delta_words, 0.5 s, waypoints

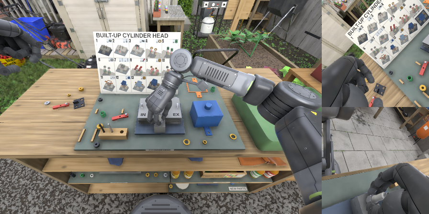R -2 403 307, -1 100 -1, -74 -1 -67, 12, tips 15 33 124, 24 59 124, 6 63 125, -10 43 55, -22 42 51. L -332 175 295, -1 100 -1, -26 -1 -97, 17, tips 17 -24 106, 17 -70 108, 6 -44 74, -10 -40 66, -22 -39 59. Base. Head 0 45. Camera 494, 0 73 68, 100 0 0

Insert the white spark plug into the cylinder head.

R left 2 down 1 near 1 cw 52 close 12t500518494i498495498m500488495r500500500l500500500 L right 1 open 1t500500500i500500500m500500500r500500500l500500500 B500500500
